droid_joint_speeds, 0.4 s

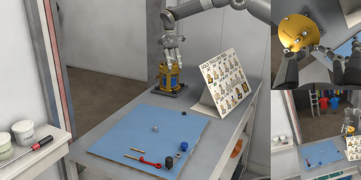R joints 4 57 3 54 -26 82 -160, 787 -31 1006, 0 0 -100, -71 70 0, 17, tips 0 -22 175, 30 116 163, 0 18 178, -30 116 164. Torso joints 818. Base. Camera 99 1320 1522, 52 -75 -41, -83 -56 -4

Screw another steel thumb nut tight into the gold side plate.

[-0.16, -0.01, -0.35, 0.01, 0.31, 0.00, 1.33, 0.99, 0.000, 0.000, 0.000, 0.000, -0.024, 0.016, 0.000, 0.000, 0.000, 0.000, -0.024, 0.016, -0.002, 0.000, 0.000, 0.000]
